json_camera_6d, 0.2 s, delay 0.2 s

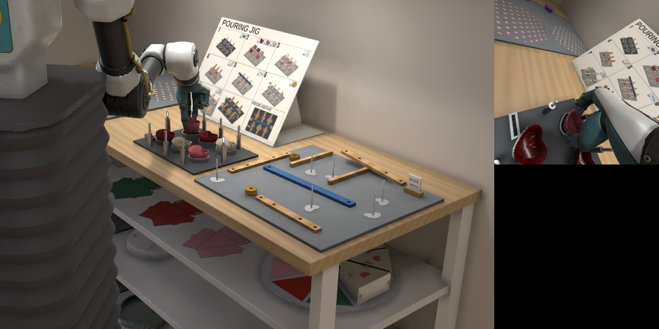R -157 -120 1845, -1 92 38, 17 -38 91, 42, tips 16 17 124, 24 75 125, 6 73 125, -10 43 56, -22 42 51. Base. Camera 1447, 1 -92 -38
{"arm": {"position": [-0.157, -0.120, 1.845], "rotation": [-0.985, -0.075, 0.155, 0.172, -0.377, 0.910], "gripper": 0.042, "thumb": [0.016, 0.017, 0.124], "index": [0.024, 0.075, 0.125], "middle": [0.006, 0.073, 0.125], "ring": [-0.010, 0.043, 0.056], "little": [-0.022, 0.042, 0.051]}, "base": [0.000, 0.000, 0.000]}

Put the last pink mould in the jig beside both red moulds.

{"arm": {"position": [-0.156, -0.106, 1.853], "rotation": [-0.983, -0.090, 0.158, 0.180, -0.380, 0.907], "gripper": 0.027, "thumb": [0.017, 0.030, 0.122], "index": [0.023, 0.068, 0.124], "middle": [0.006, 0.068, 0.124], "ring": [-0.010, 0.043, 0.056], "little": [-0.021, 0.042, 0.051]}, "base": [0.000, 0.000, 0.000]}
